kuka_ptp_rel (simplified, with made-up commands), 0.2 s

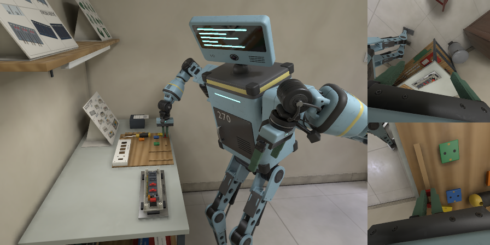R joints 70 112 -100 120 -103 43 -53, 170 -558 40, 0 0 -100, 91 -41 0, 11. L joints 10 94 34 119 116 -99 -44, 341 401 362, 4 -25 -97, 98 18 0, 110. Torso joints 463. Base. Camera 881 819 715, -50 -79 -35, -85 52 2

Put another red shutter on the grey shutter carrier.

R: PTP_REL {A1 0.20, A2 2.76, A3 3.95, A4 3.15, A5 2.17, A6 3.78, A7 -0.51}
R: GRIP(0.0)
L: PTP_REL {A1 -0.09, A2 0.17, A3 -0.05, A4 -0.05, A5 0.05, A6 0.16, A7 -0.04}
